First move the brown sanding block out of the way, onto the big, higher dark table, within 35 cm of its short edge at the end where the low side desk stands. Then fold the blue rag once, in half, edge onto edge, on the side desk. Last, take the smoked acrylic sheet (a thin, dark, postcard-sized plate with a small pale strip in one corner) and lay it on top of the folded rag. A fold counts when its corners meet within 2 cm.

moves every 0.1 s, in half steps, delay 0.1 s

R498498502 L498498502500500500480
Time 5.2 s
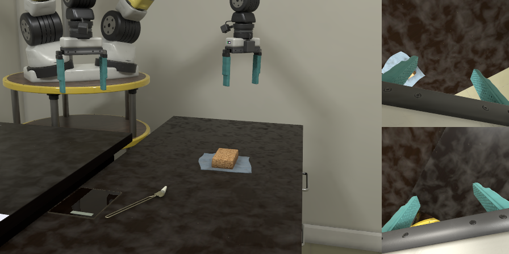C514 R423557570500600500414500448110e381429620 L544558619500600500586500552110e488444670

L495506488500506500500
L490518465500516500500
R498500500 L485532443500524500500
L482542427500532500500
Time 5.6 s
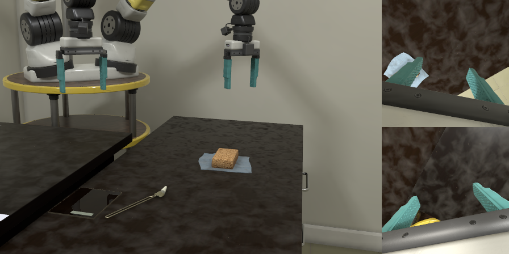C514 R423557571500600500414500448110e381429620 L542561614500600500589500545090e489445668

L480546419500536498500
L479548415498538498500
L479546415498538500500
L481546415498536500500
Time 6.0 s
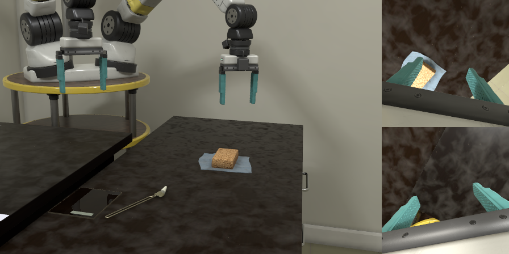C514 R423557570500600500414500448110e381429620 L538572596500600500598500519090e492455657

L481548417498536498500
L479548415500536498500
L481548417500534500500
L480548419498532500500
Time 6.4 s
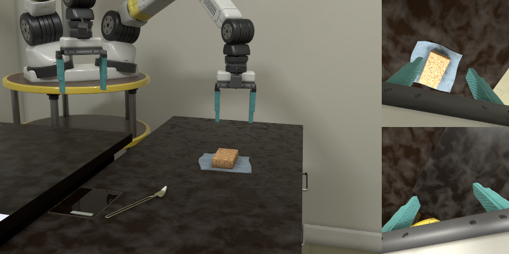C514 R423557570500600500414500448110e381429620 L534582577500600501600500491090e493470644

L484544431498524500500
L485534445498518498500
L492520467498510498500
hold
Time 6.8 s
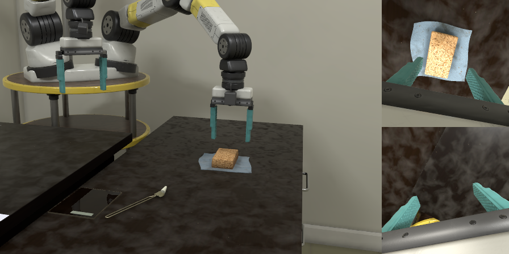C514 R423557570500600500414500448110e381429620 L531591563500600500597500474090e492486634

L500500500
hold
L498498502500500500500
hold
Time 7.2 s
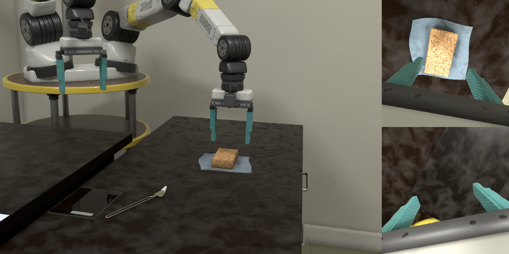C514 R423557570500600500414500448110e381429620 L531592562500600500597500474090e491488633

L496502504
L489514513500498500500
L485528523500496500500
L487536519
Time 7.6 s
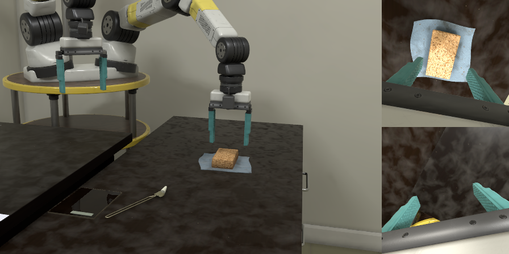C514 R423557570500600500414500448110e381429620 L530594564500600500597500475090e491487633

L491540512500498500500
L494540506
L498534504
L500532502
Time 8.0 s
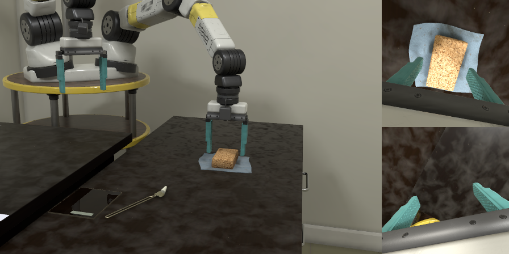C514 R423557570500600500414500448110e381429620 L528603566500600500597500476090e492489633

L500526502
L498514502
hold
hold
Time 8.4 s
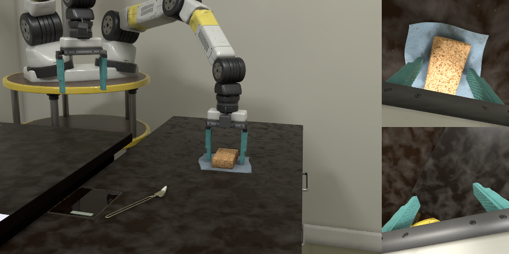C514 R423557570500600500414500448110e381429620 L528608566500600500597500476090e492493632

hold
hold
hold
L498496504
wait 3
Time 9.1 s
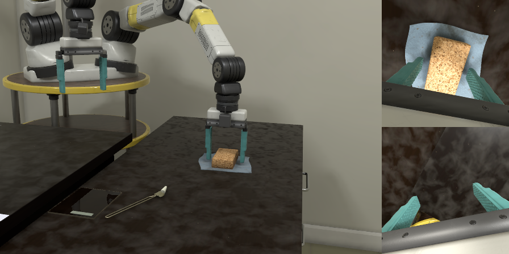C514 R423557570500600500414500448110e381429620 L528607566500600500597500476090e492493632

L498498502500500500460
L498498502500500500460
L498498502500500500460
hold
L498498502500500500460
L498498502500500500490
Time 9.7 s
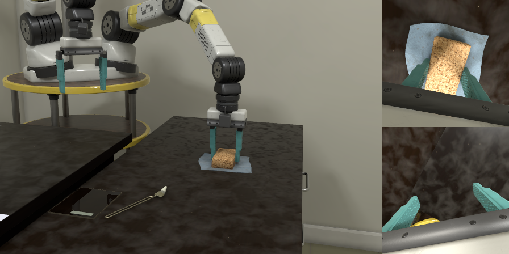C514 R423557570500600500414500448110e381429620 L528607566500600500597500476061e492493632

R500500500 L496494502498500500490
R507502488498496498500 L490472503498500500490
R511504475498494496500 L476448505
R516508463496490494500 L445438509
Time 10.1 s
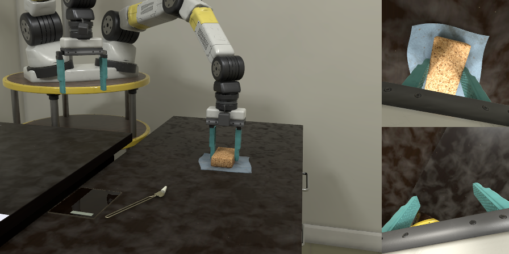C514 R423558569500600500415500447110e381429619 L527605566500600499597500476061e492490633

R522512455496488494500 L417442515
R525512449494488494500 L403448519502500500500
R525512447494486492500 L399456518
R525512447494486492500 L397470518
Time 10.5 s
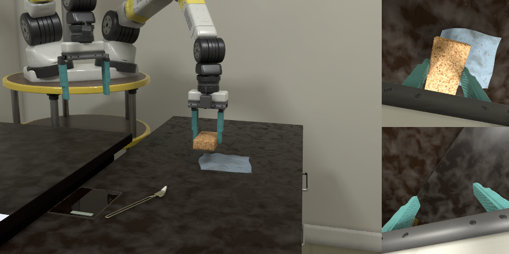C514 R428560560505600497420502441110e383433613 L512593569500600499597499476061e485472635

R527512447494486492500 L393482518
R527512447494486492500 L391492518
R527510447494488492500 L391498520
R527510447494488492500 L393500520
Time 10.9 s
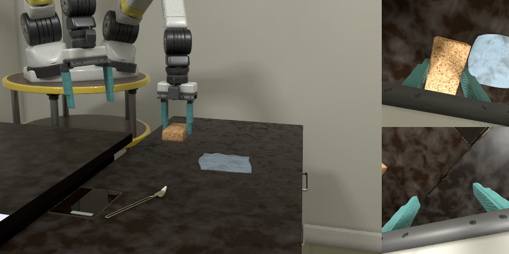C514 R434563548511599495427505432110e384439605 L489589572500600500597499476061e474460636

R527512447494486494500 L393500520
R525512447494486494500 L391500520
R527512447494486492500 L391498518
R527510447494486492500 L393498518
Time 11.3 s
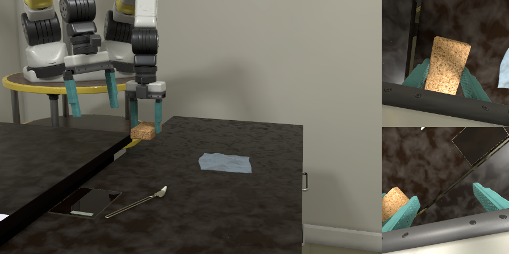C514 R440566536516598493434506425110e385446597 L465589576500600500597500476061e461454634

R527510449494488492500 L393500520
R525510453494488492500 L393500520
R522510459494488494500 L397504518
R516506469496492496500 L417518515
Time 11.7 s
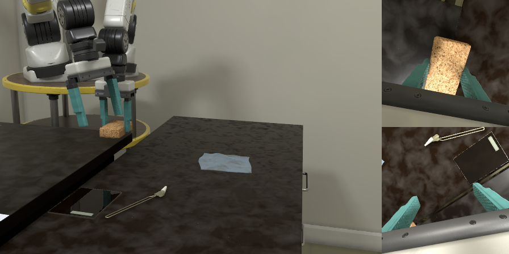C514 R446569524523597492443507418110e385455590 L442589580500600500597500476061e447450633

R513504481496496496500 L441530513
R507500490498498498500 L467532508
L486528505
hold
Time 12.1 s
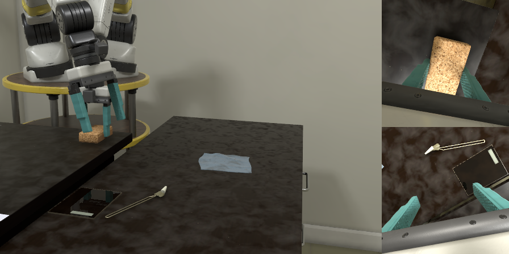C514 R448570519526596491447507416110e385459586 L428595582500600500597500476061e437452629

R500498504 L500504502
hold
hold
hold
hold
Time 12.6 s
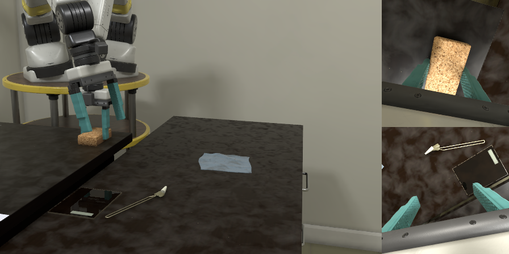C514 R448570519526596491446507416110e385459586 L427596582500600500597500476061e437453628

hold
R502496506
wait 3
L500498502
hold
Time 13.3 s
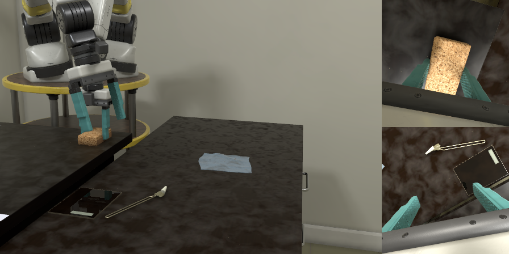C514 R448570519526596491447507416110e385459587 L427596582500600500597500476061e437453628

R500498502
hold
R500498502500500500468 L502498502500500500517
hold
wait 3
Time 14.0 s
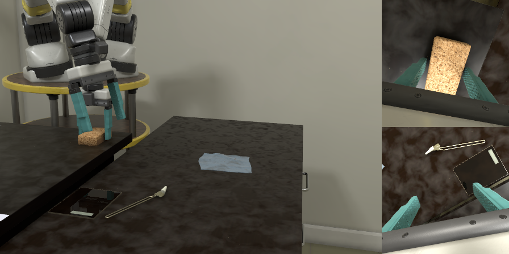C514 R448570519526596491447507416110e385459586 L427596582500600500597500476078e437453628

hold
L500496502
L500476502
L504454502
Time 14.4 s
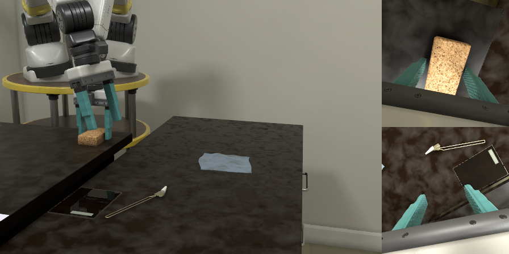C514 R448570519526596491447507416078e385459586 L427596582500600500597500476078e437453628

L526446497500510498500
L553452489502520496500
L577472480506528492500
L592492475507532490500
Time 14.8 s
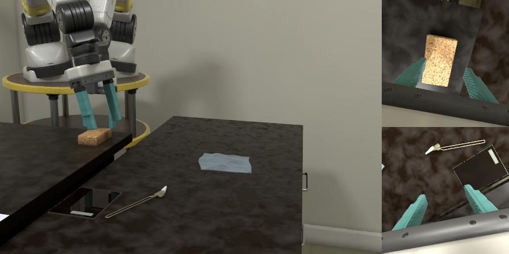C514 R448570519526596491447507416078e385459586 L433586581502600501595499469078e441448634

L598502475507534490500
R502498504 L598504475507536490500
R517504511498496498500 L596504475507536490500
R537512520496492496500 L596504475505536490500
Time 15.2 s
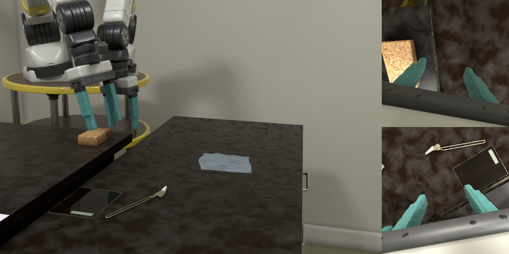C514 R449570519526596491447507416078e385459587 L453586575509599505584495446078e451453632

R556520531494488494500 L598502473505534490500
R570524538494486492500 L598502473507534490500
R578528540494484492500 L596502475507536490500
R580530540494484492500 L596502475505536490500
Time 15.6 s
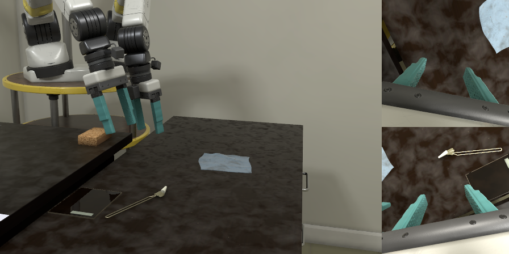C514 R460574525531595491454506411078e389461586 L475586569517598506566493425078e460459630

R580528540494484492500 L596502473505534490500
R578528540494484492500 L596502473505534490500
R580528540495484490500 L596502471505536490500
R580528542495484490500 L596502471505536490500
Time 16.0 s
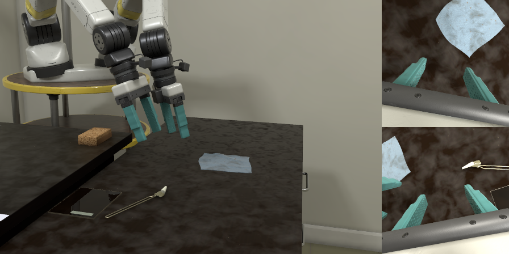C514 R477581533537592491466505406078e397466586 L496587563525597505543493410078e468466628

R578530542494484492500 L596506471507534490500
R578530540494484492500 L598508471505534490500
R576530538494484492500 L598516471505534490500
R574532538494486492500 L596524471504530492500
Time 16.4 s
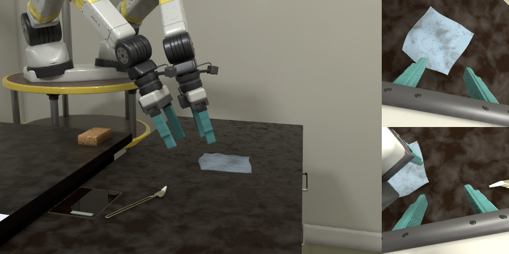C514 R495588542544589493478503403078e405474586 L517589556532595502518496402078e476476627

R570534538496488492500 L592530473502526492500
R564536536496490494500 L586534475502524492500
R550530529496492496500 L569530478502520494500
R535520520498494496500 L551522485500514496500
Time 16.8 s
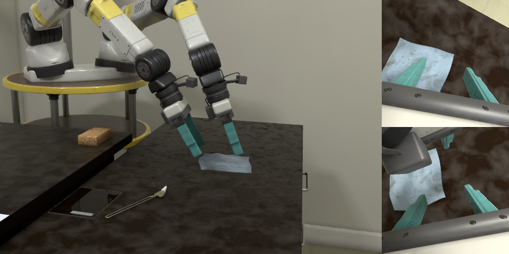C514 R511596549549587495487501401078e414483586 L538595550537593498497499400078e483493625

R518508509 L527510491500508496500
R504500504
hold
L498498502498500500500
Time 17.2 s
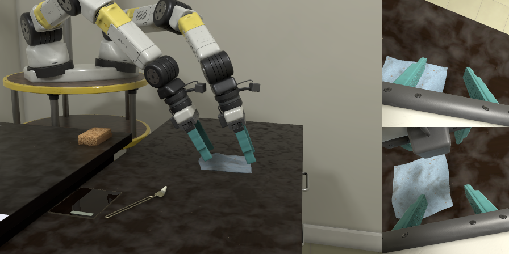C514 R516599552551586495490500401078e417487587 L545599547539592497490501401078e485502624

hold
hold
hold
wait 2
R496498500 L496498504
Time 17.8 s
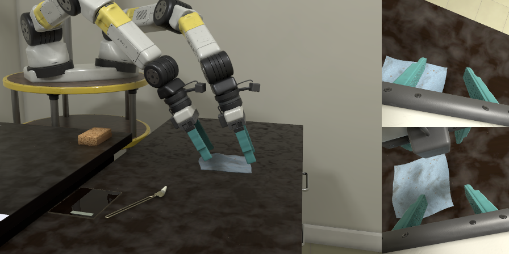C514 R516599552551586495490501401078e417487587 L545599547539592496490500401078e485501625

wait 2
R498498502 L498496502
hold
R498504502498500500460 L498502502500500500460
R496514502498500502460 L498514502500500500460
